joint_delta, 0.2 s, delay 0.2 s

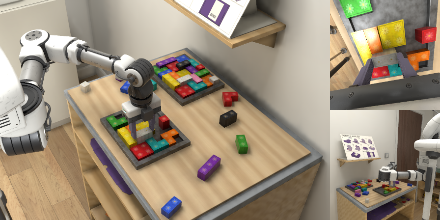R joints -70 93 85 134 -96 -92 27, 585 18 74, 0 0 -100, 100 -1 0, 54. Torso joints 641. Base. Camera 148 -792 953, 41 64 -65, 84 -54 0

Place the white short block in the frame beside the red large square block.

R500492515501517506500489 B500500500
